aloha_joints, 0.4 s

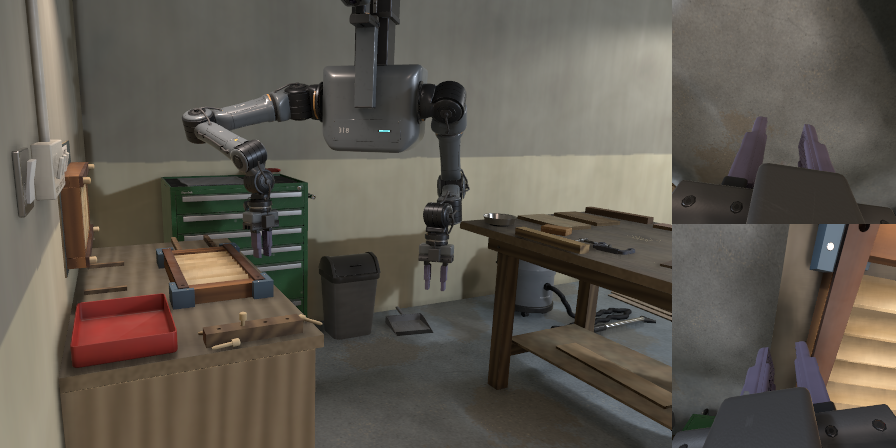R joints 70 53 -96 117 -71 -21 89, 371 -227 80, 4 5 -100, 89 -46 1, 24. L joints -39 1 6 128 -23 -82 17, 227 260 -8, 11 3 -99, -4 -100 -4, 35. Torso joints 499. Base. Camera 1668 421 458, -93 -30 -20, -31 95 2
[-0.685, 0.015, 0.108, 2.235, -0.406, -1.434, 0.298, 0.37, 1.221, 0.917, -1.679, 2.042, -1.246, -0.369, 1.547, 0.26, 0.499, 0.000, 0.000, 0.000]

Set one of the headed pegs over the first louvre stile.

[-0.686, 0.015, 0.108, 2.235, -0.406, -1.434, 0.298, 0.37, 1.217, 0.794, -1.658, 1.963, -1.216, -0.283, 1.301, 0.26, 0.499, 0.000, 0.000, 0.000]
